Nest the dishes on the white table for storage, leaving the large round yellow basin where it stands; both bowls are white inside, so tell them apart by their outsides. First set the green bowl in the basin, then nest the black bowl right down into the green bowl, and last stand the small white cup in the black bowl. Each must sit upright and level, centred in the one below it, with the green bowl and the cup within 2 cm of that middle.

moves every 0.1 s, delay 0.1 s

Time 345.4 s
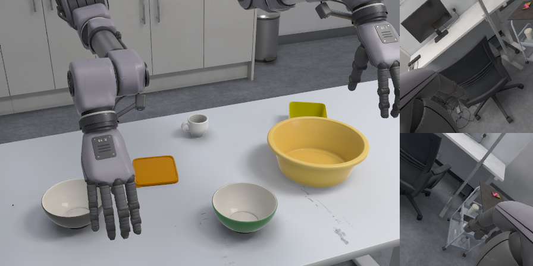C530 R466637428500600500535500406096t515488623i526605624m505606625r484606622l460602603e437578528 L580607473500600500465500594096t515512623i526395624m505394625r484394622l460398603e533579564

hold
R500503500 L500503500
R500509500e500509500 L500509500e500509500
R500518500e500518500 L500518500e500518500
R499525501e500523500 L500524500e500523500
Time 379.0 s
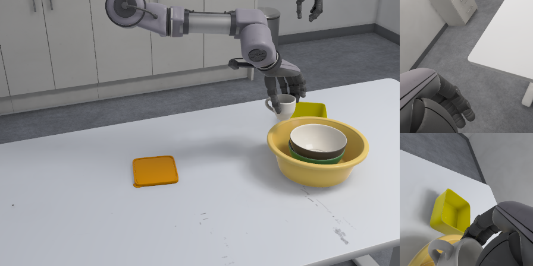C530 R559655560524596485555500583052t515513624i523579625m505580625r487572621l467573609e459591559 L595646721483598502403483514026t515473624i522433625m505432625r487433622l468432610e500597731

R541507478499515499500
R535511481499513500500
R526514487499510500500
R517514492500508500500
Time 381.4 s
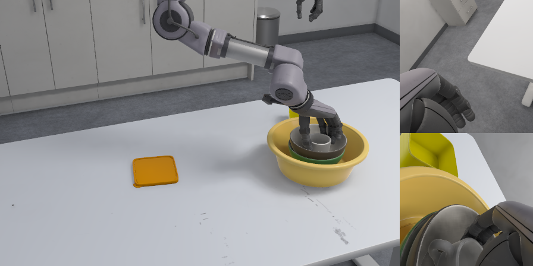C530 R578678550520596478573500568054t515511624i523580626m505580626r487572621l467573609e482600568 L596646721483598502403483514026t515473624i522433625m505432625r487433622l468432610e500597731

Ri500501500m500501500r500501500l500502500
Rt500500499i500501500m500501500r500501500
Rt500498500i500503500m500503500r500503500l499504500
Rt500494500i501506500m500506500r499509500l498508500
Rt500493500i501507500m500507500r499514500l497513500
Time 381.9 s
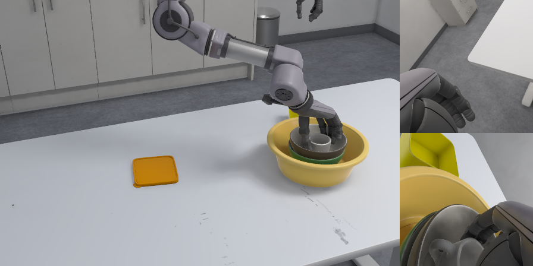C530 R578679550520596478573500568061t514508624i524584626m505585626r487577621l465578610e482600568 L595646721483598502403483514026t515473624i522433625m505432625r487433622l468432610e500597731

Rt501496500m500504500r499512500
R500500500t501499500i500502500
Rl500501500
R500498500t500501500
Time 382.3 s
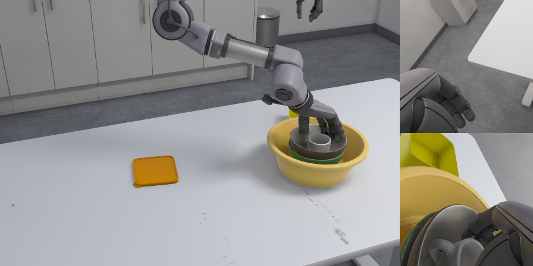C530 R578679550520595478573500568070t515504624i524589626m505589626r485589621l463588609e482600568 L596646721483598502403483514026t515473624i522433625m505432625r487433622l468432610e500597731

R500490500500500501500
R499480500
R498470499499500501500
R495464498499500502500
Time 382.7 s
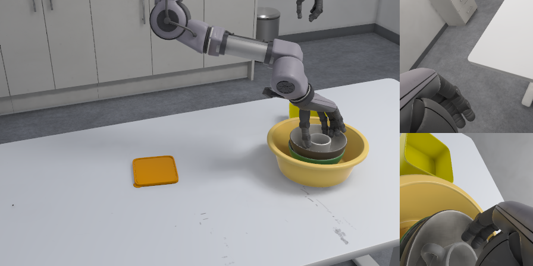C530 R577671550519596478573501568069t515504624i524589626m505589626r485589621l463589609e479599567 L596646721483598502403483514026t515473624i522433625m505432625r487433622l468432610e500597731

R487460495498500503500
R477463491497500503500
R466473487498500503500
R457482483499500502500
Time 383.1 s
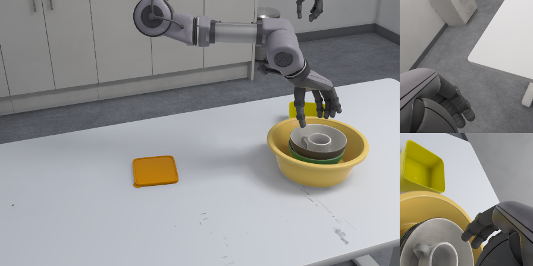C530 R568656547515595475573506568069t515504624i524589626m505589626r485589621l463589609e467594558 L596646721483598502403483514026t515473624i522433625m505432625r487433622l468432610e500597731

R453490482
R452493482
R456494484
R461495485
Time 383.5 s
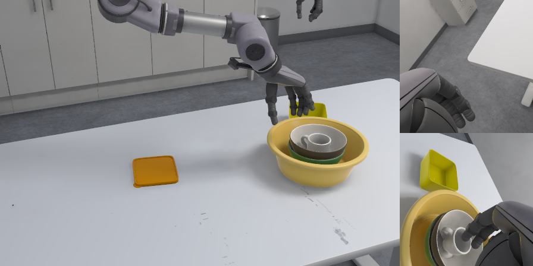C530 R548652540515596474573507568069t515504624i524589626m505589626r485589621l463589609e450575540 L595646721483598502403483514026t515473624i522433625m505432625r487433622l468432610e500597731

R469496488
R476497491
R487499495
hold
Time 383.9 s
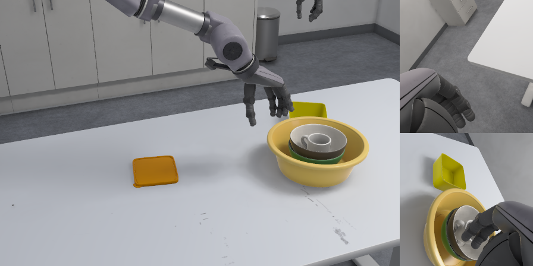C530 R538650536515596475573507568069t515504624i524589626m505589626r485589621l463589609e445560530 L595646721483598502403483514026t515473624i522433625m505432625r487433622l468432610e500597731

R500500500
hold
R500500500
hold
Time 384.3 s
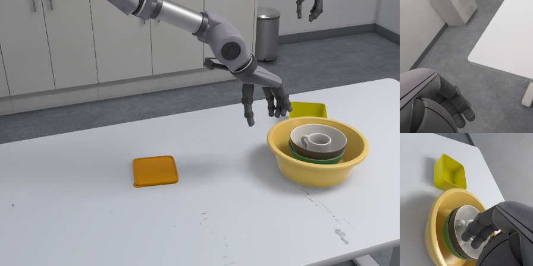C530 R538650536515596475573507568069t515504624i524589626m505589626r485589621l463589609e445560530 L596646721483598502403483514026t515473624i522433625m505432625r487433622l468432610e500597731

hold
hold
hold
hold
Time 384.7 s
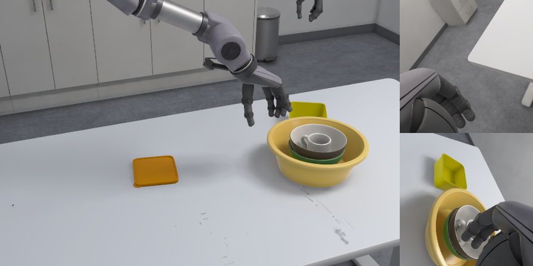C530 R538650536515596474573507568069t515504624i524589626m505589626r485589621l463589609e445560530 L596646721483598502403483514026t515473624i522433625m505432625r487433622l468432610e500597731

hold
